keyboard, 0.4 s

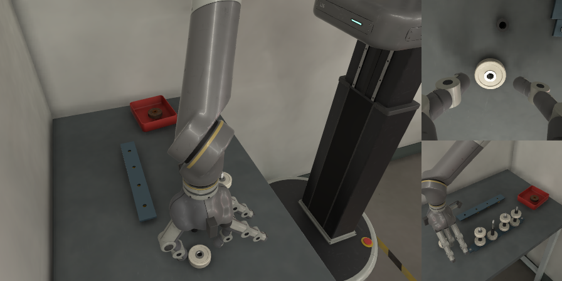R -7 582 370, 0 100 0, 94 0 35, 57, tips 0 -41 176, 30 125 157, 0 39 178, -30 125 157. Base. Camera 629, 2 63 77, 100 -2 0

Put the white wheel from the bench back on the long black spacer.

> a1 f20 s1
